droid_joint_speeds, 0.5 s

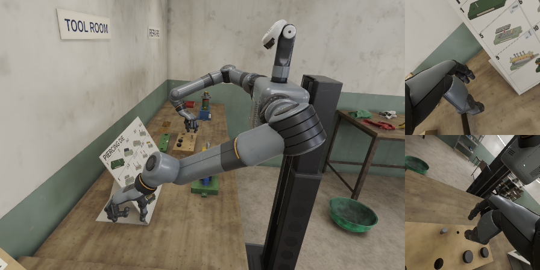R joints 70 80 -87 93 129 -95 -132, 435 -360 105, -8 5 -100, -88 46 9, 14, tips 17 25 123, 25 68 125, 6 44 74, -13 40 67. L joints 30 104 -62 120 46 -28 62, 520 420 113, 0 0 -100, -100 -4 0, 65, tips 17 -6 123, 27 -87 125, 6 -87 125, -13 -40 66. Torso joints 688. Base. Camera 272 976 633, 6 -92 -38, -99 -9 6

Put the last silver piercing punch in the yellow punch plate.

[-0.11, -0.03, 0.00, -0.24, -0.08, -0.05, -0.23, 0.85, 0.000, 0.000, 0.000, 0.000, 0.000, 0.000, 0.000, 0.000, 0.000, 0.000, 0.000, 0.000, 0.00, 0.00, 0.00, 0.00, 0.00, 0.00, 0.00, 0.32, 0.000, 0.000, 0.000, 0.000, 0.000, 0.000, 0.000, 0.000, 0.000, 0.000, 0.000, 0.000, 0.000, 0.000, 0.000, 0.000]
